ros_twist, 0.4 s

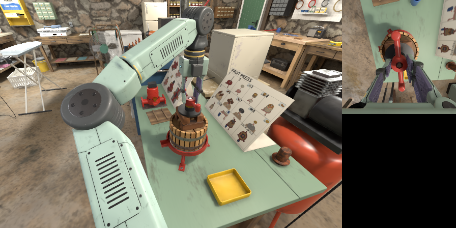R 722 155 287, 0 0 -100, 56 -83 0, 36. Base. Camera 237 34 563, 75 31 -58, 38 -92 0

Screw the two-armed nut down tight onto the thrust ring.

twist: {linear: {x: 0.000, y: 0.001, z: 0.000}, angular: {x: 0.00, y: -0.01, z: -0.92}}
gripper: {position: 0.000}
cmd_vel: {linear: {x: 0.000, y: 0.000}, angular: {z: 0.000}}
